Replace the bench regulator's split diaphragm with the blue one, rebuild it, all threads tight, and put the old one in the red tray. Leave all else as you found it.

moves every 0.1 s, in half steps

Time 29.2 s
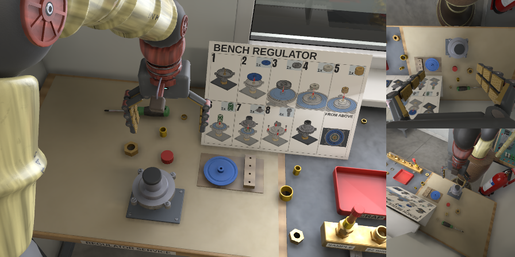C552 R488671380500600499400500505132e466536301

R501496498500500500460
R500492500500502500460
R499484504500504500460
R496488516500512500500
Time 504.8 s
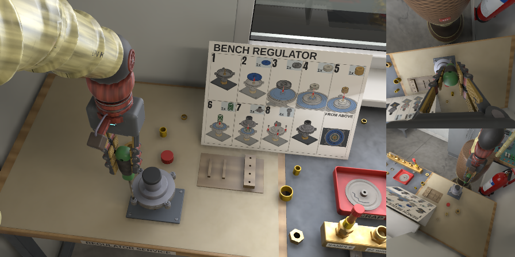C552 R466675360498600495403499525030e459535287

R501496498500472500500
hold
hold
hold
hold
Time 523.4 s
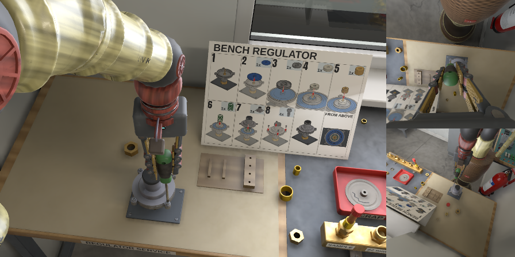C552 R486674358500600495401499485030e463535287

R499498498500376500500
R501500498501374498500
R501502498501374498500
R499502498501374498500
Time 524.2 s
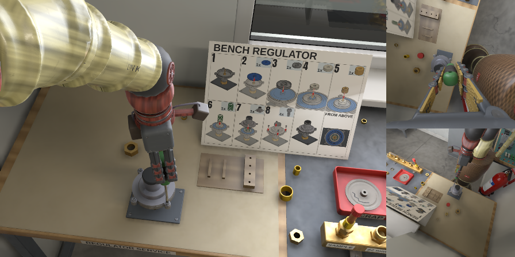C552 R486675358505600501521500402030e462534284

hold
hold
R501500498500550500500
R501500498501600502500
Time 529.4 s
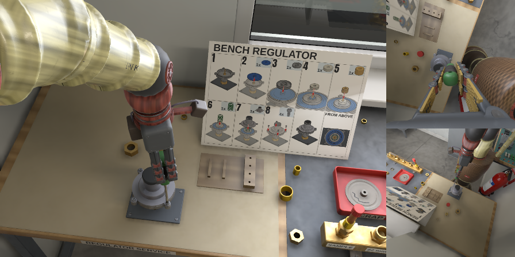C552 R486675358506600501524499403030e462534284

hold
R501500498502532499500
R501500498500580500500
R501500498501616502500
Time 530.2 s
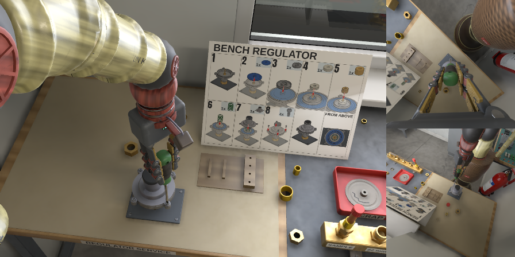C552 R486675358502600495416499446030e463535287

R501500498502628499500
R502500499500630500500
R502500499501630502500
R503500497502628501500
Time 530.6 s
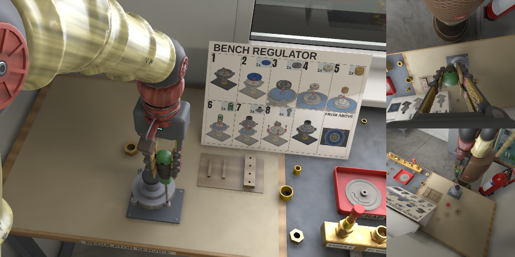C552 R486675358497600495405499532030e464535288

R501500498502628499500
R501500498502628499500
R501500498500628500500
R501500498500628500500
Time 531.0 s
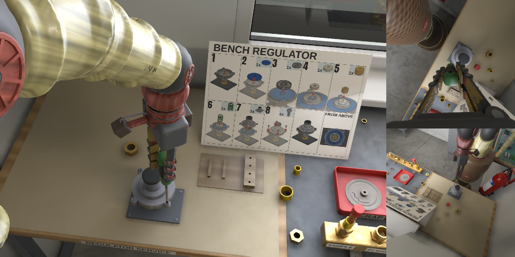C552 R486675358494600499465499594030e464535287

R501500498500628500500
R501500498500628500500
R501500498500630500500
R501500498500628500500
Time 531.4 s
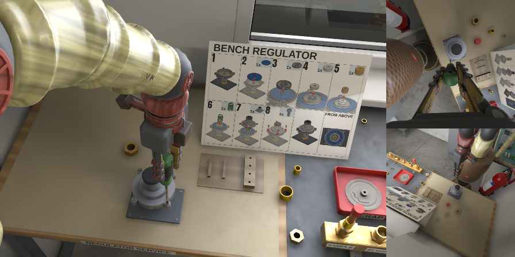C552 R486675358495600503551500586030e464535284

R501500498500624500500
R501500498500622500500
R501500498500622500500
R501498498500602500500
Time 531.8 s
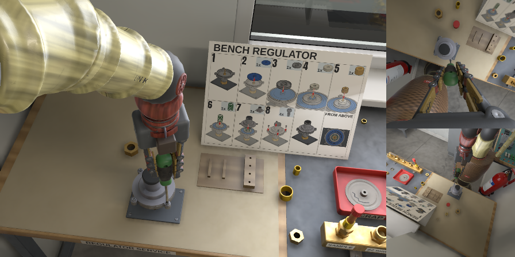C552 R486675358499600505598500519030e462534282

R501494498500556500500
R501490498500498500500
R501490498501438498500
R501494498501398498500
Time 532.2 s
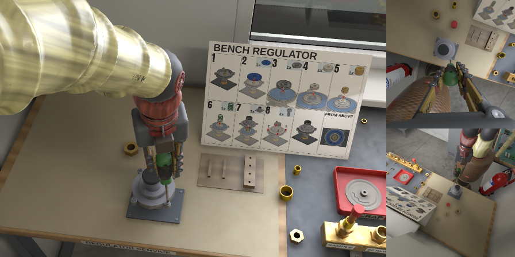C552 R486674358499600506594499533030e462534281

R501498498500382500500
R501498498500380500500
R502498499500378500500
R501496498499376498500
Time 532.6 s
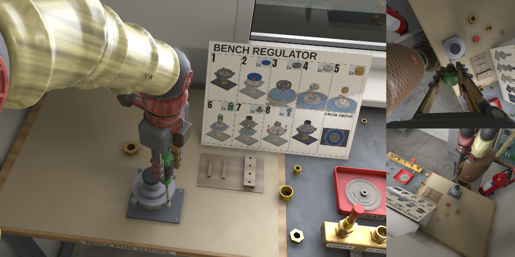C552 R486674358495600503537499593030e463534283

R501496498499374498500
R499496498500374500500
R499498498500374500500
R499498498500374500500
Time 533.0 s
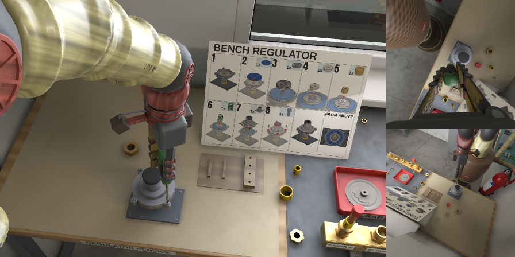C552 R486674358495600498451500587030e464535286

R499498498502374499500
R499496498502374499500
R501496498501374498500
R501496498499374498500
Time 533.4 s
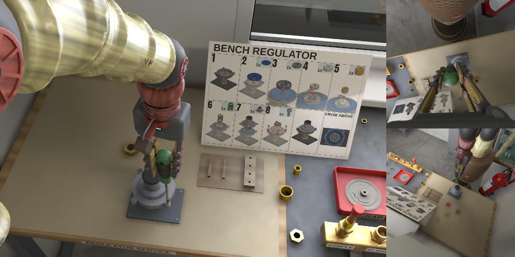C552 R486674358499600495401500516030e464535287

R499498498499374498500
R499498498500374500500
R501500498502374499500
R501500498502376499500
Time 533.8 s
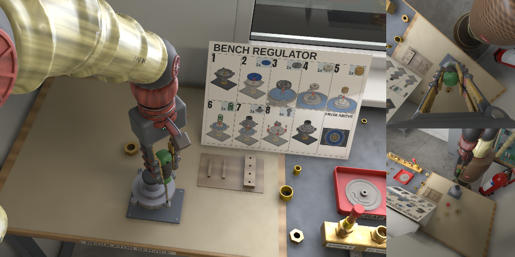C552 R486675358503600496425499433030e463535287

R499502498501376498500
R499502498501374498500
R501502498501374498500
R501502498500388500500
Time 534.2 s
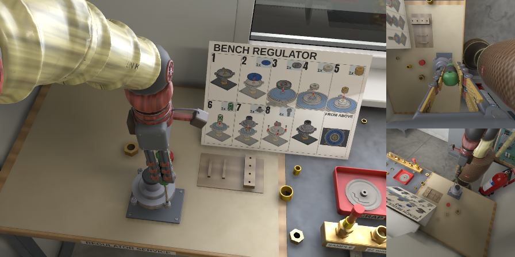C552 R486675358505600500504500400030e462534284

R502502499500434500500
R501500498500476500500
hold
hold
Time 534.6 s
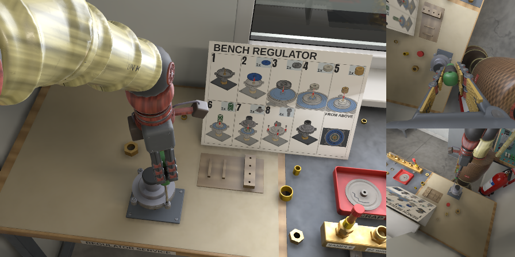C552 R486675358505600501524500403030e462534284

R501500498502552499500
R501500498500600500500
R502500499500626500500
R502500499501628502500
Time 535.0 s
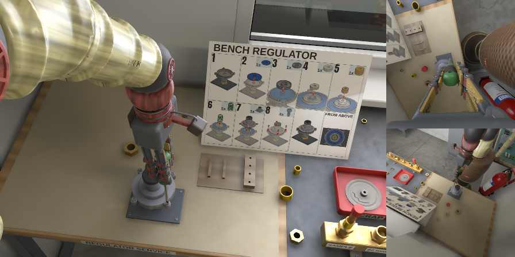C552 R486675358505600497459499409030e462535286

R501500498501628502500
R501500498502628499500
R501500498502628499500
R501500498500628500500
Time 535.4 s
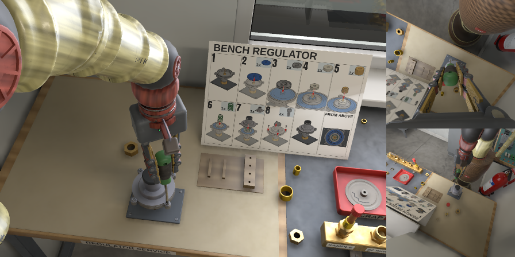C552 R486675358501600495403499474030e463535288

R502500499501630502500
R504500499502630499500
R503500497502630499500
R501500498502624499500
